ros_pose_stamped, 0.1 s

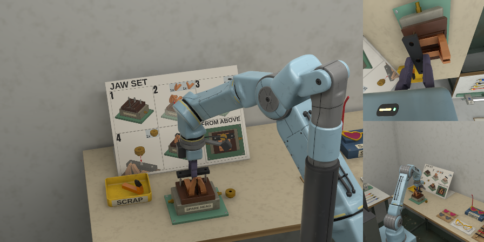R 561 267 933, -1 1 -100, -100 1 1, 21. Base. Camera -777 531 1877, 85 -15 -50, -20 -98 -4
pose: {position: {x: 0.5605, y: 0.2670, z: 0.9331}, orientation: {x: 0.705, y: -0.710, z: -0.005, w: 0.000}}
gripper: {position: 0.0210}
base: {forward: 0.0000, left: 0.0000, turn_left: 0.000}

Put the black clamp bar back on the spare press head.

pose: {position: {x: 0.5605, y: 0.2670, z: 0.9241}, orientation: {x: 0.708, y: -0.707, z: -0.005, w: 0.000}}
gripper: {position: 0.0000}
